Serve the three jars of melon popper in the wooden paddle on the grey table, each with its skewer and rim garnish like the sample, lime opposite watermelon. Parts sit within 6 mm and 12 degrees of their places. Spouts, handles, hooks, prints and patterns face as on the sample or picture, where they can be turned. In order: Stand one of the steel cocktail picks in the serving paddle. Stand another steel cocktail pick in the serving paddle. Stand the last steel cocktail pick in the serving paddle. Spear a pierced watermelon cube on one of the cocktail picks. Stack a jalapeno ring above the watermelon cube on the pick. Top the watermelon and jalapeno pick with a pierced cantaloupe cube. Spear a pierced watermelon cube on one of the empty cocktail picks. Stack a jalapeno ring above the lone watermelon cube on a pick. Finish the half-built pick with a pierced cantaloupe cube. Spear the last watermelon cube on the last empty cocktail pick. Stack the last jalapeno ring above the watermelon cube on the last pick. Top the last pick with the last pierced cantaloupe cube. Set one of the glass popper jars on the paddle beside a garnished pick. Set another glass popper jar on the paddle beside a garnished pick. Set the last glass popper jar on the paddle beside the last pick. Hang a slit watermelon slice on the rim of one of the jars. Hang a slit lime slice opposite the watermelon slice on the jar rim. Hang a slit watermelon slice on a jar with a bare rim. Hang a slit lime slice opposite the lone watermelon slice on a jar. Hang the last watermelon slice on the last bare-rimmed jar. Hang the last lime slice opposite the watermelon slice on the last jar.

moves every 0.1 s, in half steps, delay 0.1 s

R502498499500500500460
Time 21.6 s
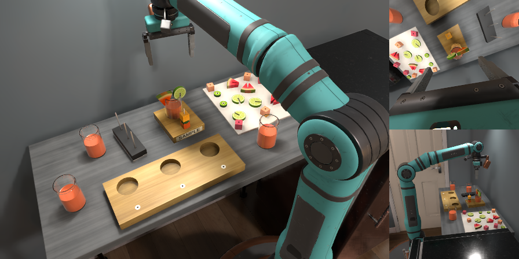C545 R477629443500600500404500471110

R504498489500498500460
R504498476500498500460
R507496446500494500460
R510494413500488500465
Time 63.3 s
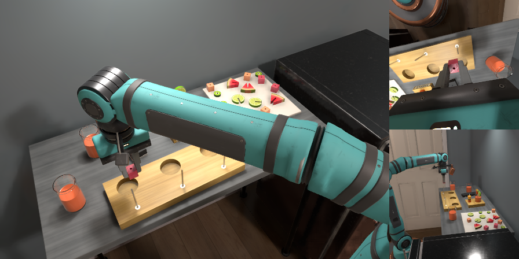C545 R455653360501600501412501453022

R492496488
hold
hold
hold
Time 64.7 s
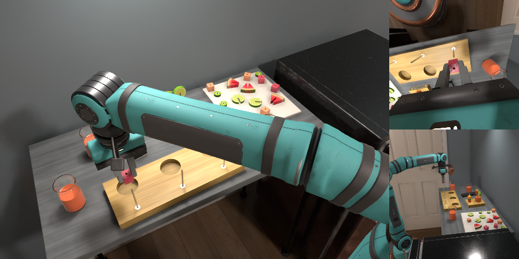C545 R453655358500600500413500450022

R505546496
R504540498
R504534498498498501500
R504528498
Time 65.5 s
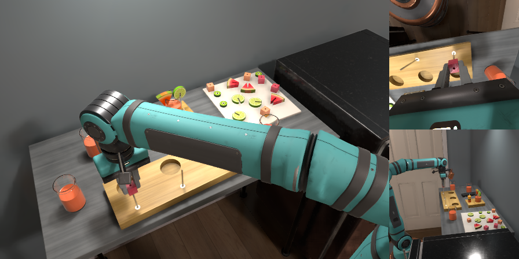C545 R453665357500600499415500448022

hold
R504516498
R505532496
R505554496
R505568496
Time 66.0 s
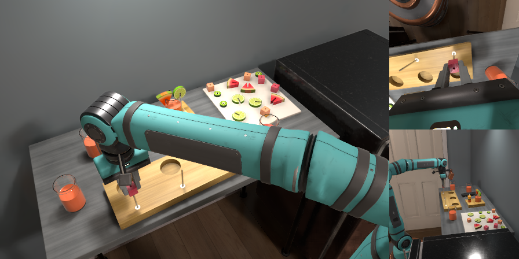C545 R454666357500600499415500448022

R505574496
R505574496
R505560496
R505546496
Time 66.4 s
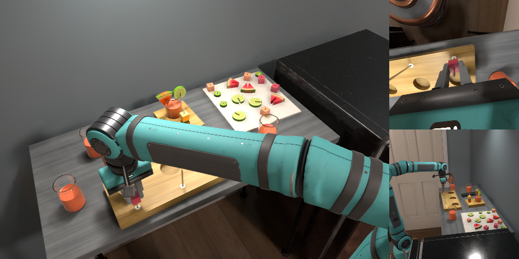C545 R454676357500600499415500448022

hold
R503512496
hold
hold
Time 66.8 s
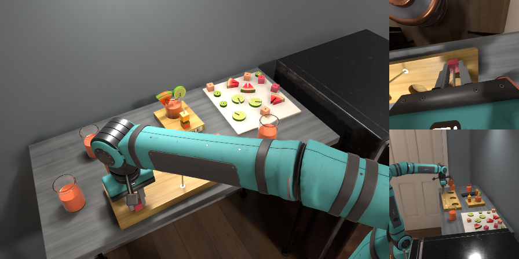C545 R454682356500600499415500448022

R502498499503500501513
hold
hold
R504496498500500500500
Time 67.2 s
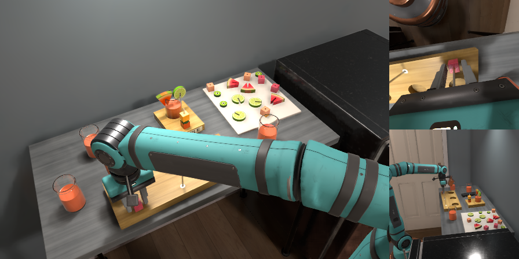C545 R454682356500600500415500448035

R504494498
R504480498
R502460499
R502424499500496500500
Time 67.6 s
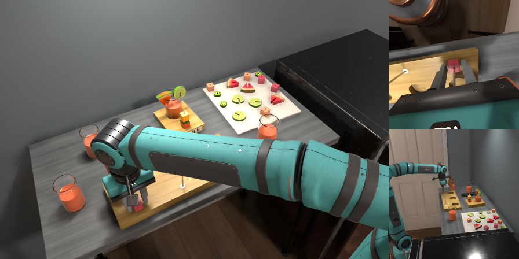C545 R454681356500600500415500448035

R502392499500492500500
R504378498500484500500
R504380500500478500500
R510404513500476500500
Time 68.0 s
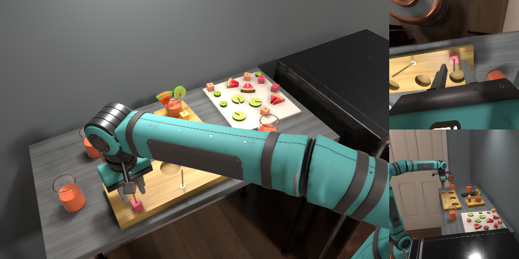C545 R454669356500600500417500445035

R519428531500474500500
R536452567500466500500
R553468601500454500500
R566478630500442500500
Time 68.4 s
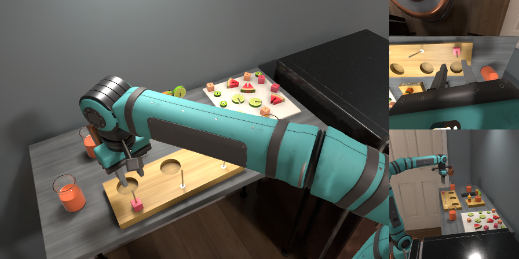C545 R456656360500600500425500434035

R575486648500432500500
R582488658501424502500
R584492662503418501500
R584494664503412501500
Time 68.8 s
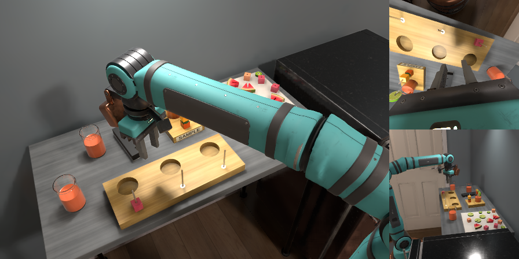C545 R466654381500600499450499414035

R584494664502408499500
R585494665502406499500
R585494665502406499500
R585494665502406499500
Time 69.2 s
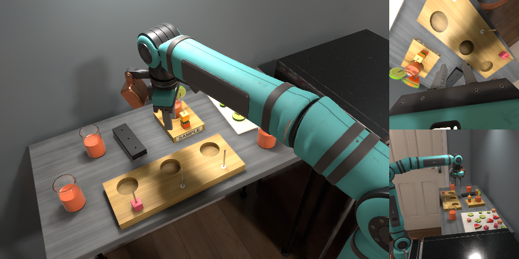C545 R478653405499600499493499400035

R585494665502406499500
R585494665502406499500
R585494665502406499500
R585496665502410499500
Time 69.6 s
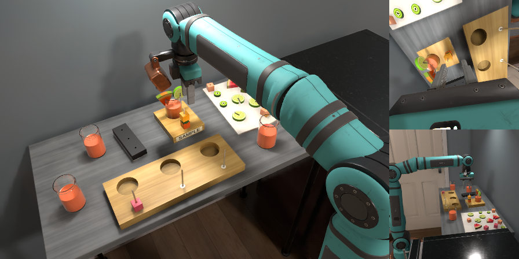C545 R490652430499600499541500409035

R583502664502412499500
R580518659502418499500
R577538652502424499500
R568572634502430499500
